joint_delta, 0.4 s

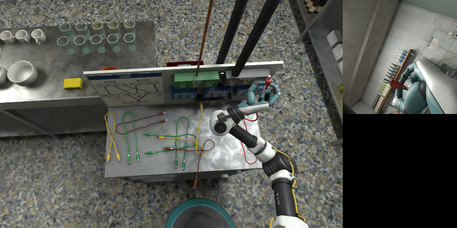R joints 13 54 96 -73 -107 153, 312 -595 1389, 24 -88 41, -96 -15 26, 2, tips 18 35 105, 18 59 107, 7 45 62, -10 43 55, -22 42 50. Torso joints 444. Base. Camera 354 -118 2003, 22 -28 -93, -80 -60 -1

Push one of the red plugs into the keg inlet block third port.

R624491549554508430498t501508496i502490495m500500500r500501499l501500500 B500500500
